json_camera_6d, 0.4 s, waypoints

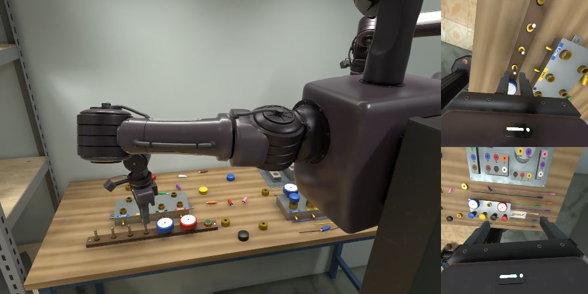R 471 -133 1071, -1 91 42, 93 -15 34, 110. L -235 219 939, -1 91 42, -45 -38 81, 21. Base. Camera 673, 1 -91 -42
{"right": {"position": [0.471, -0.133, 1.071], "rotation": [-0.375, -0.393, 0.840, 0.927, -0.152, 0.344], "gripper": 0.110}, "left": {"position": [-0.235, 0.219, 0.939], "rotation": [-0.891, 0.187, -0.413, -0.453, -0.379, 0.807], "gripper": 0.021}, "base": [0.000, 0.000, 0.000]}

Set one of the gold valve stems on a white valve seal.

{"right": {"position": [0.470, -0.133, 1.071], "rotation": [-0.376, -0.393, 0.840, 0.927, -0.152, 0.344], "gripper": 0.110}, "left": {"position": [-0.236, 0.247, 0.954], "rotation": [-0.891, 0.187, -0.414, -0.455, -0.378, 0.806], "gripper": 0.021}, "base": [0.000, 0.000, 0.000]}
